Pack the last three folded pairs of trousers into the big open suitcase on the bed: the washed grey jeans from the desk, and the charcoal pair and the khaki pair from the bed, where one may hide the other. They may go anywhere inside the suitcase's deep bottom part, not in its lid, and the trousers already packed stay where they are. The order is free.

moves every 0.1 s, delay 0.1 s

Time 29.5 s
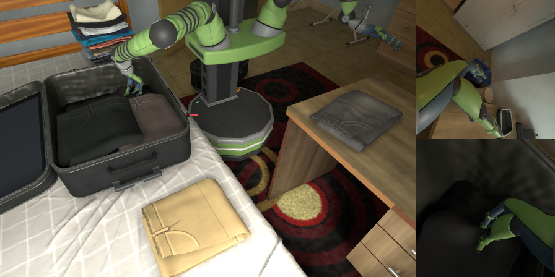C545 R393718554462591481581542541034t515511647i525557644m506562646e458610501 L719644556540511409419457459118t515527641i523390644m506390644e651543616

R500501501t500485497i498529498m501518498
Rt500494498i497516498m500506497
Rt500499500i499506500
R501500502i500499501m500503500
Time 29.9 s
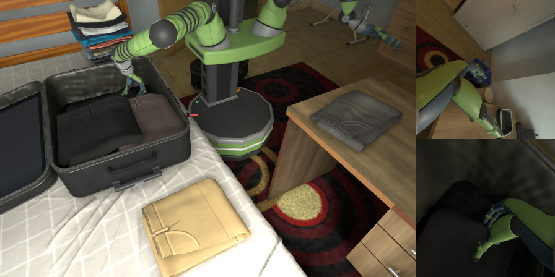C545 R393718554462591481581542541071t515498645i523586643m506583643e458610501 L719644556540511409419457459118t515527641i523390644m506390644e651543616

R507494505
R513487508
R515477508500502500500
R513468506500504499500
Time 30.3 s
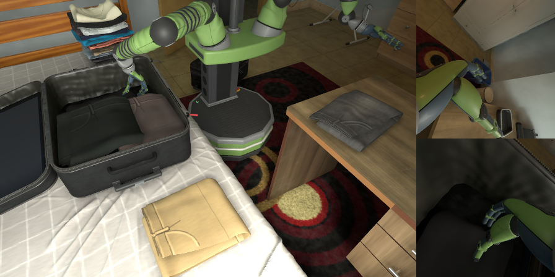C545 R397714556462591481581543541071t515498645i523584644m506584644e460606501 L719644556540511409419457459118t515527641i523390644m506390644e651543616

R506454500501508497500e514467503
R498441496501512496500e514463505
R493430493501516496500e515460507
R491424491501517495500e512459510
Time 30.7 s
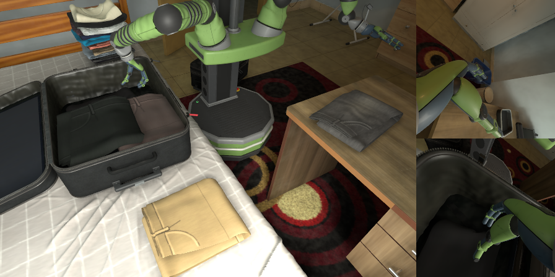C545 R398694555463592487587539530071t515498645i523583644m506584644e465593502 L719644556540511409419457459118t515527641i523390644m506390644e651543616

R492423488500518495500e512461511
R494425484499519494500t500501500i500499500m500499500e511463512
R498435479497520494500t500503501i500498500e509467513
R503446474494520494500t500501500i500499500e508471512
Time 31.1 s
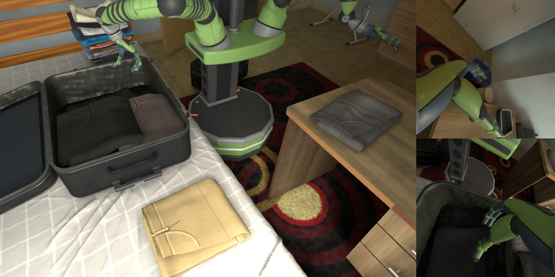C545 R396666549467594494594533507069t515499645i523583644m506583644e469580506 L719644556540511409419457459118t515527641i523390644m506390644e651543616

R507459470492520494500t500502501i500498500m500499500e509476510
R510469466490520494500t500500499i501500500
R514479463489519494500e513469516
R516485462487518495500i500501500e515466518
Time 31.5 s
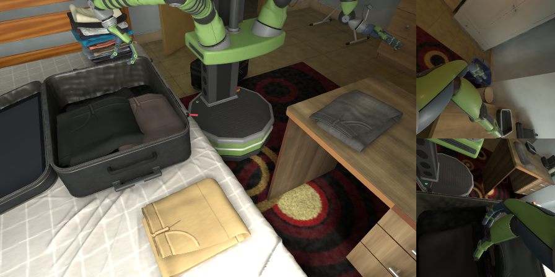C545 R400654537473596492595525480067t515500645i524582644m506582644e473572510 L719644556540511409419457459118t515527641i523390644m506390644e651543616

R517489462487518495500t500499500
R518492462487518495500
R518493461487517495500e519475515
R518493461487517495500e519472519
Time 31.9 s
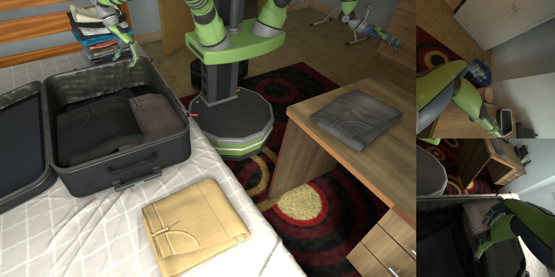C545 R406650522475595483588515456068t515499645i523582644m506582644e479563515 L719644556540511409419457459118t515527641i523390644m506390644e651543616

R519492461487518495500
R519493461487518495500
R521494460488518495500
R521495460488518494500e529493503
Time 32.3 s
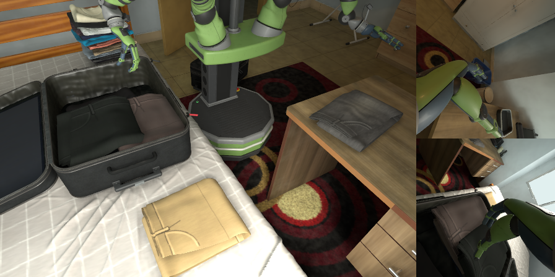C545 R413647506476593473576501435068t515499645i523582644m506582644e487556519 L719644556540511409419457459118t515527641i523390644m506390644e651543616

R522495459489518494500e532495502
R523496459489518493500e533496503
R525496459490518493500e535497504
R526497459490519492500e536498505
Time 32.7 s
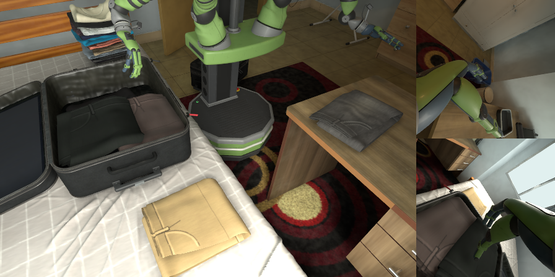C545 R422645490477592467558486420068t515499645i523582644m506582644e499555520 L719644556540511409419457459118t515527641i523390644m506390644e651543616

R527498459491519491500e537498506
R527499458491518491500e537499507
R528500459492518490500e537501508
R529500458493518490500e538502509
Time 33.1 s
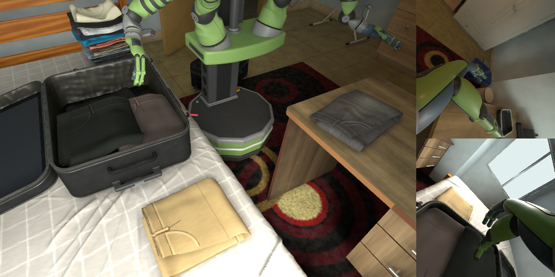C545 R432644475479590463535471411068t515499645i523582644m506582644e512555521 L719644556540511409419457459118t515527641i523390644m506390644e651543616

R530501458493518489500e537502509
R531501458493518489500e536502510
R532503459494518488500e534504510
R533503458495518488500e533505510
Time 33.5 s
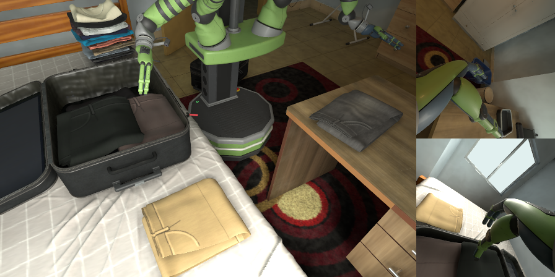C545 R444645459484590460509461408068t515499645i523582644m506582644e524557524 L719644556540511409419457459118t515527641i523390644m506390644e651543616

R534505458495518488500e532507510
R535506458495518489500e531508509
R537509457496518489500e530510508
R539511456497518488500e527510507
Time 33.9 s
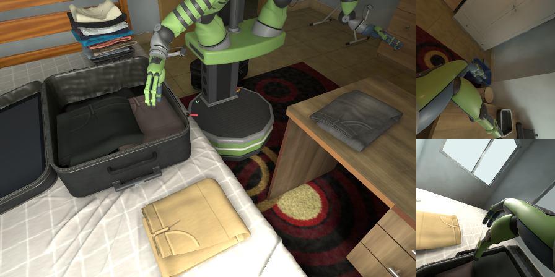C545 R457646443488590458482457412068t515499645i523582644m506582644e536560527 L719644556540511409419457459118t515527641i523390644m506390644e651542616

R541515456498518488500e524512506
R544517456499518489500e520512504
R546520455501519489500e514511501
R548522454502519488500e508510496
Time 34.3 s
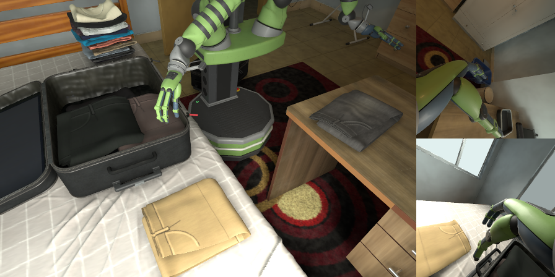C545 R473652426493591460455461420068t515499645i523582644m506582644e543564528 L719644556540511409419457459118t515527641i523390644m506390644e651543616

R550526454503519488500
R552529455504518489500
R554532455505518489500
R555534456506517489500
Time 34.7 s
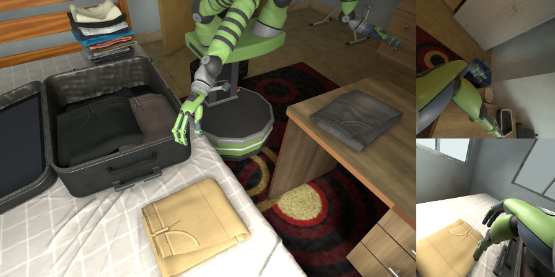C545 R492663409498594466432473431068t515499645i523582644m506582644e542570522 L719644556540511409419457459118t515527641i523390644m506390644e651542616

R551540458507516489500
R546548462508515490500
R536556470508512492500
R527561478509508495500
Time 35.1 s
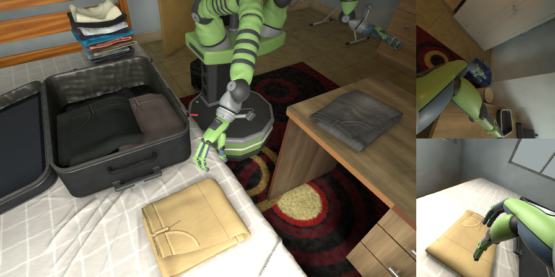C545 R510680395504597475418489444068t515499645i523582644m506582644e537586510 L719644556540511409419457459118t515527641i523390644m506390644e651542616

R515565486509504497500
R507567492510502498500
R502567496509501499500
R500563498509500500500
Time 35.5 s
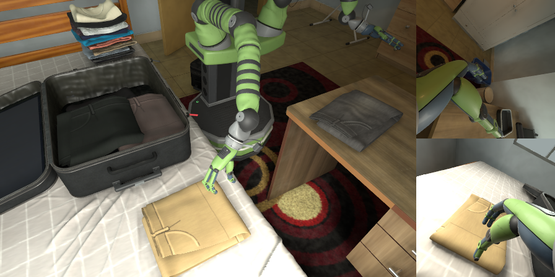C545 R515707392505599489415498447068t515499645i523582644m506582644e530609501 L719644556540511409419457460118t515527641i523390644m506390644e651542616

R500551499507499500500
R499537500505499500500
R500520500
R500509501
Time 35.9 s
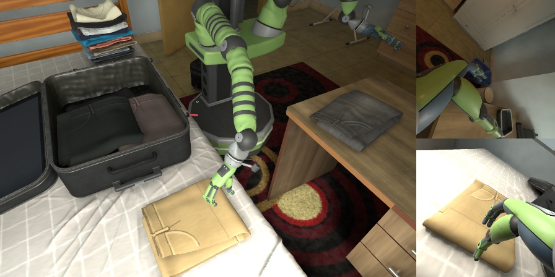C545 R515719392505600495415502447068t515499645i523582644m506582644e524626498 L719644556540511409419457459118t515527641i523390644m506390644e651542616

hold
hold
R499500500
hold
hold
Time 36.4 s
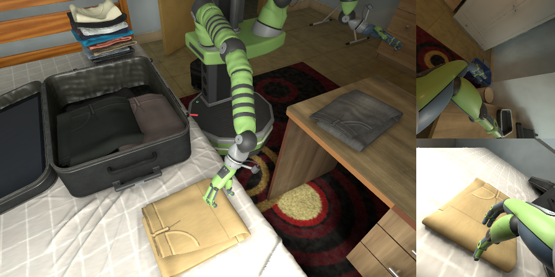C545 R515720392505600495415501447068t515499645i523582644m506582644e524627498 L719644556540511409419457459118t515527641i523390644m506390644e651542616

R500510501
R499519501
R499525501
R498522500t500502500i500497500m500497500
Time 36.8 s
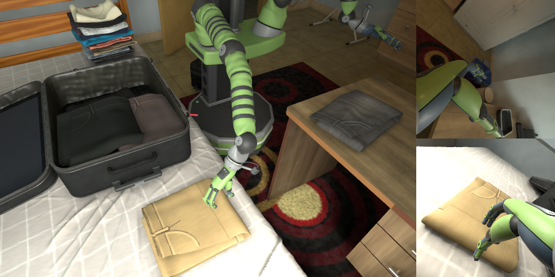C545 R515724392505600495415501447068t515499645i523582644m506582644e523632498 L719644556540511409419457459118t515527641i523390644m506390644e651542616

R500514501t500505501i500495500m500495500
R501507501i500495500m500495500
R503503503t500505501i500495500m500495501
R503503503t500504500i500495500m500495500
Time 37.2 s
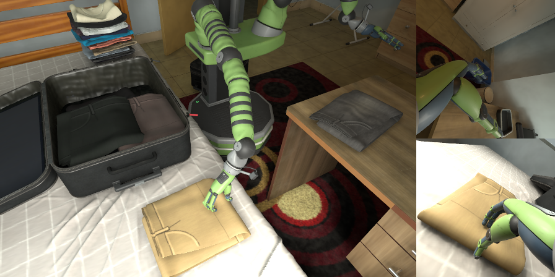C545 R514728392504600495415501447060t515503646i523578644m506579643e522636498 L719644556540511409419457460118t515527641i523390644m506390644e651542616

R504502503500500500500t500504500i500495500m500500501
R504503503t500504500i500495500m500501500
R504503504500500500500t500505501i500494500
R503503504499500500500t500505501i500494500
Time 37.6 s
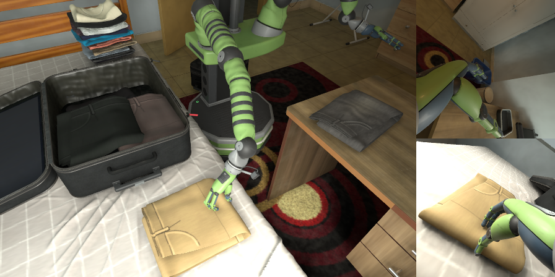C545 R515728392503600494415500447053t515509646i523574644m506580644e523635498 L719644556540511409419457459118t515527641i523390644m506390644e651542616

R504502504499500501500t500505500i500494499
R504502504i500499499
R504502504500500501500t500504500
R503502503499501501500t500505500
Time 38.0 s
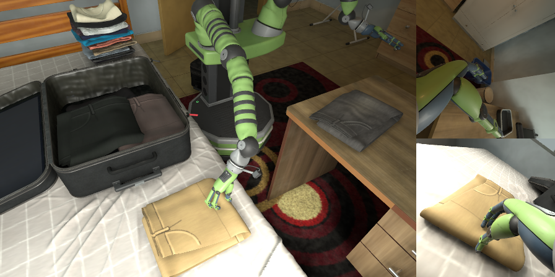C545 R516728393502600493415498447046t515515646i524572644m506580644e526634499 L719644556540511409419457459118t515527641i523390644m506390644e651542616

R504502503499501502500t499505500m500499500
R504502504498500502500t499505500i499500500
R504501504498500502500t500505500m500499500
R503501504498500503500t500505500
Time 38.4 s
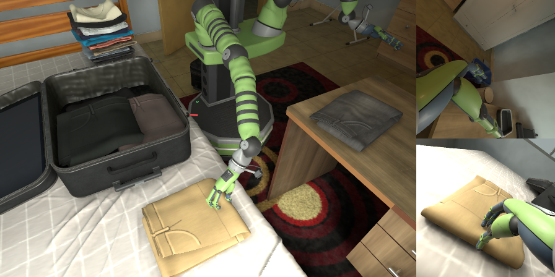C545 R517728394499600491415494447043t515520647i523574644m506581644e529633500 L719644556540511409419457459118t515527641i523390644m506390644e651542616

R503502503499500503500t500505500m500499500
R504501503498500503500t500505500
R503501503498501503500t500505500
R503501504498501504500t500505500
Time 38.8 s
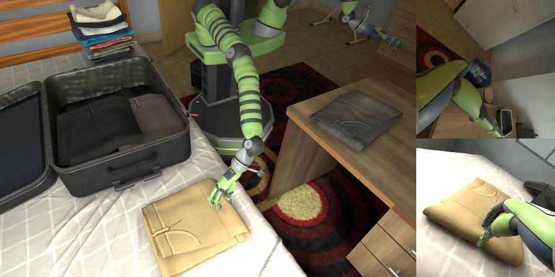C545 R518728394494599488415489448038t515525647i523574644m506581644e532633501 L719644556540511409419457459118t515527641i523390644m506390644e651542616

R503502503498500504500t500505500
R503501503498500504500t500505500
hold
Rt500504500
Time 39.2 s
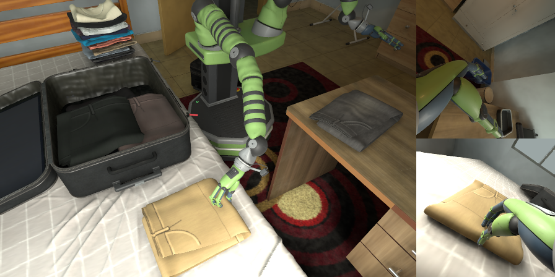C545 R519728395490598486416484448034t515528647i523574644m506581644e535634503 L719644556540511409419457459118t515527641i523390644m506390644e651542616

hold
R499501501499500500500
Rt500503499
hold
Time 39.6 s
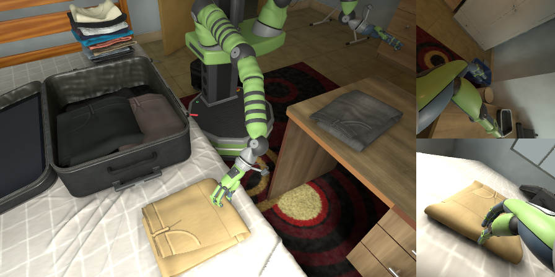C545 R519728395490598485416483448033t515530647i523574644m506581644e536634503 L719644556540511409419457459118t515527641i523390644m506390644e651542616

Rt500504499
Rt500505500
Rt500505499
hold
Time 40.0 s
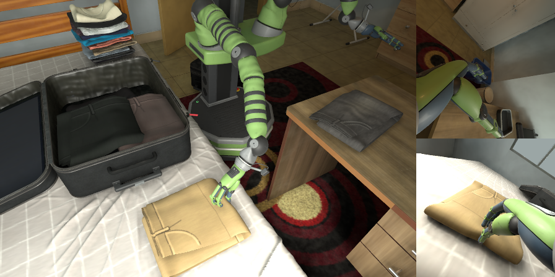C545 R519728395489598485416483449029t515533646i523574644m506581644e536634503 L719644556540511409419457459118t515527641i523390644m506390644e651542616

Rt500505499
Rt500501500
Rt500511499i500492498m500496499
Rt501523497i499485496m500492498
Rt502533494i498481495m500489498
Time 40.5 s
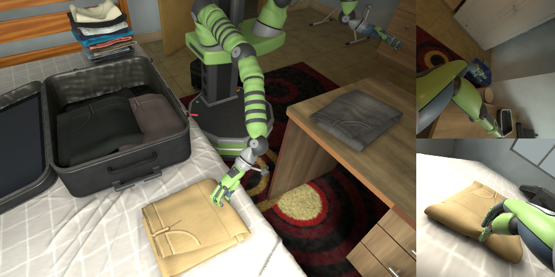C545 R519728395489598485416483449019t515539645i523569643m506578643e536634503 L719644556540511409419457459118t515527641i523390644m506390644e651542616

Rt503531493i498483495m499490498
Ri499483496
Ri499483495m500492498
Rt503529492i499482495
R499503501
Rt503530493i498482495m500492499
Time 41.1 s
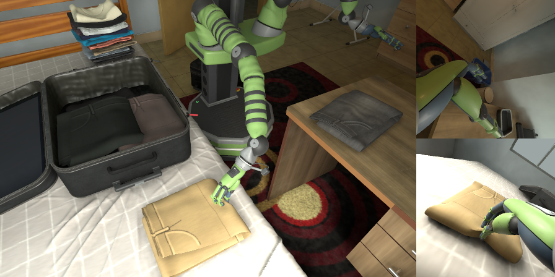C545 R519727395489598485416483449013t515543645i523568643m507574642e536634503 L719644556540511409419457460118t515527641i523390644m506390644e651542616

Rt503531492i498481494m499491498
hold
hold
Ri498481495m500491498
hold
hold
Rm500490498
Ri498481494
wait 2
R506501504
R513499508501500500500
R523498513500500501500
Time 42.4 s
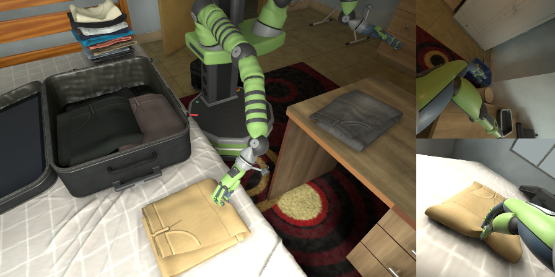C545 R520727396489598484416482449011t514544644i522567643m506573643e538633504 L719644556540511409419457459118t515527641i523390644m506390644e651542616

R530499516499499503500i499480494
R537500519498498504500
R541501521498498505500t503529493
R543502522497498505500
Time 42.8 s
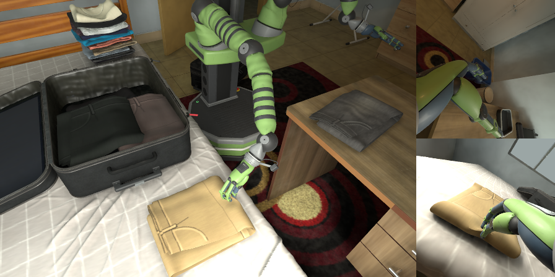C545 R530726401485597483417478448005t515548643i523565643m506573643e548632509 L719644556540511409419457459118t515527641i523390644m506390644e651542616

R543502522497498505500
R537501519498498505500
R529501515498498504500t503523493
R518501510t502505500i498492498m500496499
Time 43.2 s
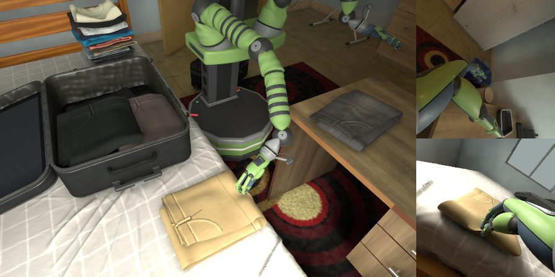C545 R545726408478595479421469447003t515550644i524565643m506572643e557635516 L719644556540511409419457459118t515527641i523390644m506390644e651542616

Rt500470504i499510501m500508500
Rt501452502i500522501m500515501
Rt500447497i500525500m500516500
Rt500468496i500515500m500509500
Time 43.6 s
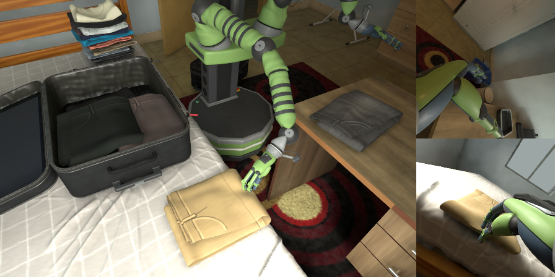C545 R547726409477595478421469447052t515515648i523580644m506583644e559635517 L719644556540511409419457459118t515527641i523390644m506390644e651542616

R499501500
Rt500497499
R500502500
R501507500498500503500i500499500
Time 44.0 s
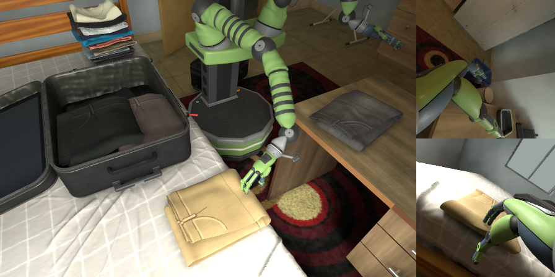C545 R547727409477595478421469447080t515493644i523589644m506588643e558635517 L719644556540511409419457460118t515527641i523390644m506390644e651542616

R501514499496500506500
R498519500493501510500
R495520502492501511500
R493517503492501511500
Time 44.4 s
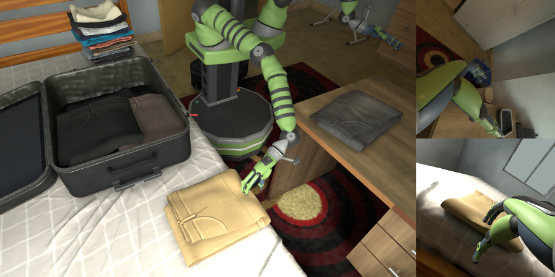C545 R546732409467590472425457450080t515494644i523589644m506589643e556647518 L719644556540511409419457460118t515527641i523390644m506390644e651542616

R493513503494500508500
hold
R497505502499500501500m499498501
R498504501
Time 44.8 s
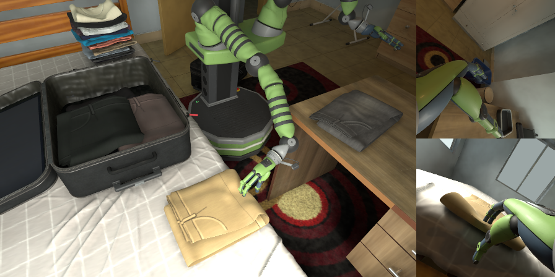C545 R544734409461586467428449453081t515494644i523589644m507590643e554653519 L719645556540511409419457459118t515527641i523390644m506390644e651542616

hold
Rm499497500
Ri500498500
Rm500497500
Ri500498499
Rt500502501i500497500m500496500
R497502500t500505501i500495500m500495500
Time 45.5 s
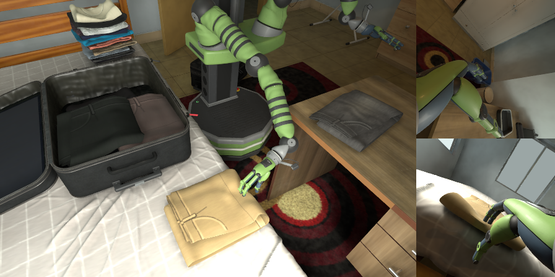C545 R544734409460585466429448453080t515494644i523589643m506589644e554654519 L719645556540511409419457460118t515527641i523390644m506390644e651542616

R496500500m500495500
R496499499t500504500i500495500m500495500
R496498499t500505501i500495500m500495500
R495498498t500505501i500495500m500495500
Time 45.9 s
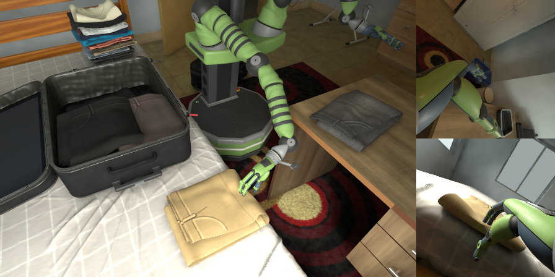C545 R543733409460585467429448453069t515500645i523584644m507584643e555652519 L719645556540511409419457459118t515527641i523390644m506390644e651542616

R495497498t500505501i500495500m499495500
R495497498t500504500i500495500m499495500
R495496499t500504500i500495500m500495500
R496496498t500504500i500495500m500495500
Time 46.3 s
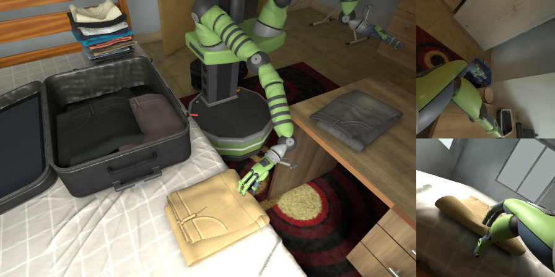C545 R542731408461586467428449453057t515506646i524578644m506578643e555650519 L719644556540511409419457459118t515527641i523390644m506390644e651542616

R496496498t500505500i500495500m500495500
R495497498t500505500i500495500m500495500
R495498498t499505500i500495500m500496500
R496499498t499505500i500495500m500496500
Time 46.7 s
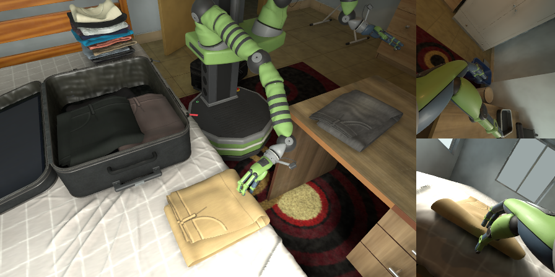C545 R540730407461586467428449453043t515514646i523572644m506572643e556649519 L719644556540511409419457460118t515527641i523390644m506390644e651542616

R496499498t500505500i500495500m500496500
R496499498t500505500i500495500m500496500
R496498498t500505500i500495500m500496500
R496498498t500505500i500495500m500496501
